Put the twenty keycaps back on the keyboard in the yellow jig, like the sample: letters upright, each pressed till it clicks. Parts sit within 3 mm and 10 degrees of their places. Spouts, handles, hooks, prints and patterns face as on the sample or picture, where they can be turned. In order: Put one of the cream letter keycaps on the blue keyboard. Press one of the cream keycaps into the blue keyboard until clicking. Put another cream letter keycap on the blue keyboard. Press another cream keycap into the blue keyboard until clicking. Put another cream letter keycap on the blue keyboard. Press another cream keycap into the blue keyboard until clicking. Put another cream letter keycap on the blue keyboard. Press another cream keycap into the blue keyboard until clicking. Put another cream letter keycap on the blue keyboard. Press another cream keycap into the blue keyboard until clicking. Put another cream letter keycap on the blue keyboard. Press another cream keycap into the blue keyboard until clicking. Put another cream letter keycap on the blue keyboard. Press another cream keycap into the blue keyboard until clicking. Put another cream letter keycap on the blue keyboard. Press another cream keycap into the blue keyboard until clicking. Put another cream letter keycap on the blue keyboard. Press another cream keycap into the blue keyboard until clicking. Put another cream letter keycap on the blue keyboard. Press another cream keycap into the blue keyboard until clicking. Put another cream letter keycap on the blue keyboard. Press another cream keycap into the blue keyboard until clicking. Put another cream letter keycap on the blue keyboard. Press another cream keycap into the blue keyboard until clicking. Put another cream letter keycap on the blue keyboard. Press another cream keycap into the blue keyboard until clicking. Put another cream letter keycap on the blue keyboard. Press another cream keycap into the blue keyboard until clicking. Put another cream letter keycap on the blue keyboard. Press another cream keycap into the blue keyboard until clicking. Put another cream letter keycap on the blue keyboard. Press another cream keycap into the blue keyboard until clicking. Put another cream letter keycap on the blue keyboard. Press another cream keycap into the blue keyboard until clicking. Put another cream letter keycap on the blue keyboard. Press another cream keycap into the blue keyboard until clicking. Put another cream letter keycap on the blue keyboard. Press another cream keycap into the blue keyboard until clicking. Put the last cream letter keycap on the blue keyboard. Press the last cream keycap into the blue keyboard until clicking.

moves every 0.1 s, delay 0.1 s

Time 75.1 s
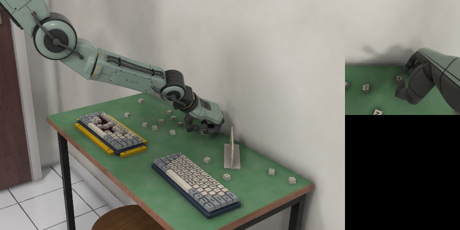C524 R524660578492591540598500519010t522535629i524577630m508552589r487548580e428570521

R503507507
R502508507t500501500
R500507504t500503499i500498499m500500499r500500498
R499504501t500502500i500498500m500500501r499500500
Rt500500499i500499500m500500501r499500500
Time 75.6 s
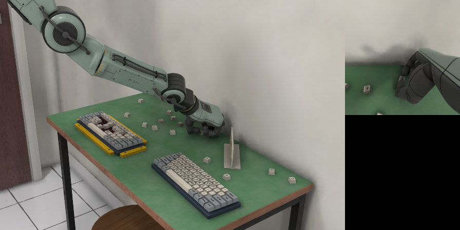C524 R525664580492591540598500519008t522537629i524576630m508552589r487548579e432567523

R500500500t500502499i500498499m500500498r500500498
Rt500499500i500499500m500501500r501500500
Rt500503501i500496501m500500501
Rt500503501
Ri500495500
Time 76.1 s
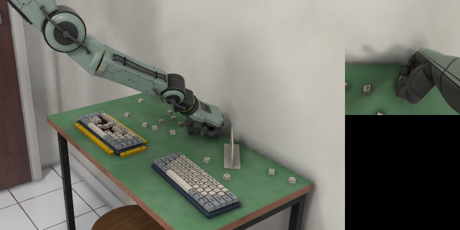C524 R525664580492591540598500519005t522539629i524573631m508552590r487548579e433566524

Rt500503500
Rt500503500i500498500
Rt500500499i500498499m500500499
Rt501502498i501497498m500500496r500500497
R499500500r500500496
